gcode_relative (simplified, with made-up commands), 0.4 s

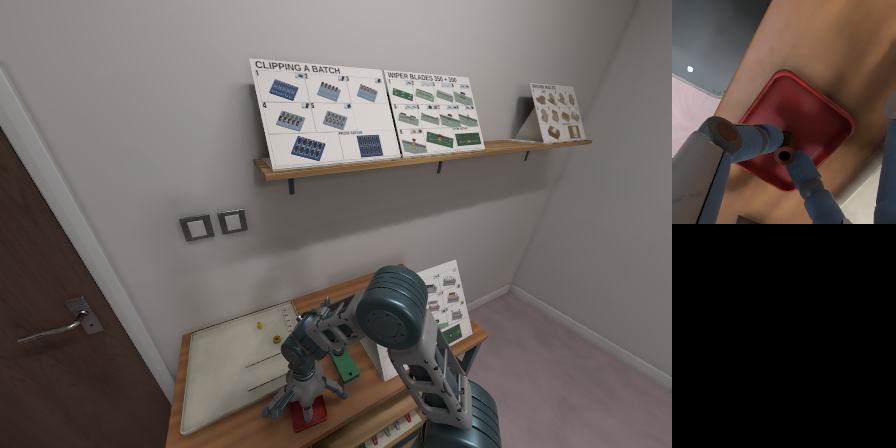R 365 38 842, -1 0 -100, 96 -26 -1, 11, tips 0 -15 158, 114 0 146, 0 15 158, -107 0 151. Base. Camera 22 122 1589, 80 -40 -45, -45 -89 0

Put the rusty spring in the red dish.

G91 G1 X0.4 Y0.3 Z-8.5 A0.0 B0.0 C0.0 S11.1
M100 (thumb) 0.0 -5.8 2.0
M100 (middle) 0.0 8.9 3.4
